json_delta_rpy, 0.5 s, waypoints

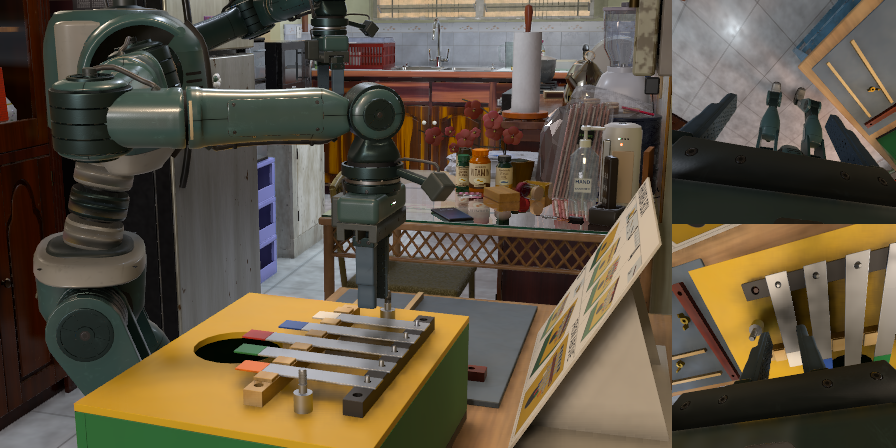R 292 -564 190, 0 0 -100, -55 -84 0, 31. L 395 133 349, 0 0 -100, 0 -100 0, 110. Base. Camera 36 -1523 498, 21 95 -22, 98 -22 -1

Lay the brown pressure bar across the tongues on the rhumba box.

{"right": {"position": {"x": 36.6, "y": 112.0, "z": 0.9}, "rotation": {"roll": 0.1, "pitch": 0.3, "yaw": 0.9}, "grip": 0.36}, "left": {"position": {"x": 0.1, "y": 0.2, "z": -0.1}}}
